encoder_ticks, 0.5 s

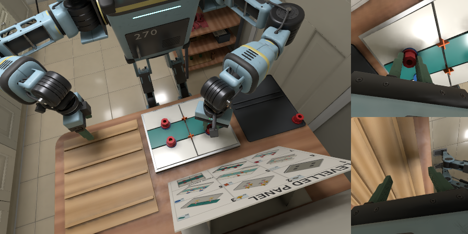R joints 116 74 -88 125 91 -91 -40, 400 -346 106, 1 1 -100, -100 0 -1, 81. L joints 115 20 -96 88 89 -83 -150, 526 68 51, 0 -1 -100, -61 -79 0, 28. Torso joints 419. Base. Camera 811 -108 701, -50 9 -86, 30 95 -7
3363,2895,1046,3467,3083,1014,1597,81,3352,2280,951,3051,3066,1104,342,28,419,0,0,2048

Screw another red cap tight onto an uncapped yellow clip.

3363,2895,1046,3467,3083,1014,1598,81,3349,2283,956,3052,3064,1101,227,0,419,0,0,2048
